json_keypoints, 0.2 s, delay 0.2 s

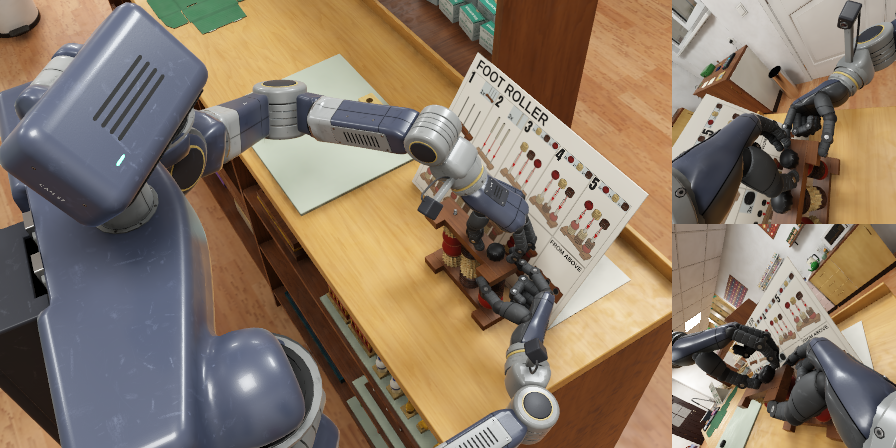R 512 1 996, -13 99 0, 99 13 0, 33, tips 14 13 124, 15 78 125, 6 45 63, -10 43 56, -22 42 51. L 519 29 1024, -1 0 -100, -69 72 1, 37, tips 15 -21 124, 24 -73 125, 7 -73 126, -10 -42 64, -22 -39 58. Base. Camera 90 -535 1972, 18 60 -78, 91 -40 -10
{"right": {"points": [527.0, -118.5, 996.3, 485.3, -2.8, 996.5, 538.0, 4.0, 996.2], "thumb": [14.4, 13.1, 124.3], "index": [14.8, 77.6, 125.1], "middle": [6.2, 44.7, 62.6], "ring": [-9.9, 42.8, 55.9], "little": [-21.8, 41.7, 50.8]}, "left": {"points": [520.1, 28.7, 1144.1, 499.6, 49.9, 1024.3, 539.3, 8.6, 1023.9], "thumb": [15.3, -20.8, 124.3], "index": [23.7, -73.0, 125.1], "middle": [6.8, -73.2, 125.8], "ring": [-10.0, -41.8, 64.3], "little": [-21.5, -39.1, 58.3]}, "base": [0.0, 0.0, 0.000]}

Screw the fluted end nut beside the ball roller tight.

{"right": {"points": [527.1, -118.2, 995.7, 492.8, -1.6, 995.9, 530.4, 3.3, 995.8], "thumb": [14.0, 43.9, 117.3], "index": [18.5, 48.0, 117.3], "middle": [6.2, 44.8, 62.6], "ring": [-10.1, 43.1, 55.8], "little": [-21.4, 41.5, 51.3]}, "left": {"points": [520.5, 28.8, 1143.4, 490.9, 28.8, 1023.6, 548.2, 29.4, 1023.1], "thumb": [15.4, -20.9, 124.3], "index": [23.4, -73.5, 125.3], "middle": [6.8, -72.4, 125.7], "ring": [-9.9, -40.0, 65.8], "little": [-21.3, -39.2, 59.1]}}
